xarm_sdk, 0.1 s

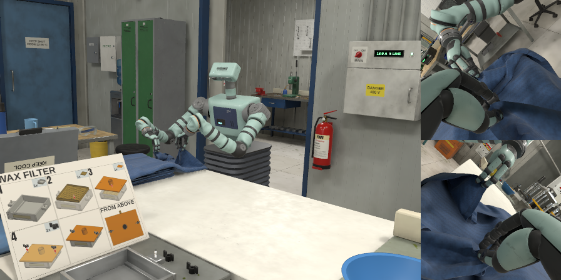R 582 -120 873, 9 34 -94, 25 90 35, 0, tips 14 36 103, 19 47 105, 3 49 105. L 544 49 905, 1 -8 -100, -7 99 -8, 0, tips 13 -36 103, 19 -46 105, 3 -45 103. Base. Camera 2064 1620 1386, -73 -66 -19, -67 74 3
right.set_servo_cartesian([582.3, -119.7, 873.1, 159.4, -0.4, 164.6])
right.set_gripper_position(0)
right.move_thumb(13.9, 35.8, 102.9)
right.move_index(18.7, 47.4, 105.0)
right.move_middle(2.9, 48.6, 104.6)
left.set_servo_cartesian([544.0, 48.6, 904.5, -175.5, 0.0, -175.9])
left.set_gripper_position(0)
left.move_thumb(12.7, -36.1, 102.7)
left.move_index(19.5, -45.9, 104.9)
left.move_middle(3.3, -45.3, 103.2)
base.move(0.0, 0.0, 0.0)

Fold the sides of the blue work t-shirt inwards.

right.set_servo_cartesian([582.5, -122.1, 872.4, 158.2, -0.3, 165.4])
right.move_thumb(14.7, 49.7, 96.9)
right.move_index(17.1, 35.4, 100.1)
right.move_middle(3.3, 43.8, 102.4)
left.set_servo_cartesian([537.9, 31.5, 899.4, -175.1, -0.3, -177.4])
left.move_thumb(14.8, -48.8, 96.9)
left.move_index(17.2, -34.4, 100.0)
left.move_middle(3.4, -43.4, 102.3)
